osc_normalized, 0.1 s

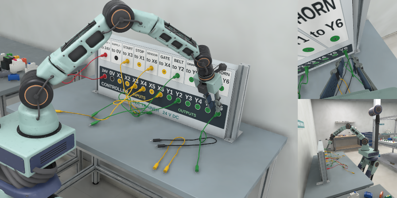R 604 -418 173, 49 -9 -87, -20 -98 -1, 27. Base. Camera -715 -863 796, 79 46 -41, 52 -85 6

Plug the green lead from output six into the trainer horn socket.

[-0.044, -0.002, 0.003, 0.000, 0.007, -0.120, 0.60, 0.000, 0.000, 0.000]
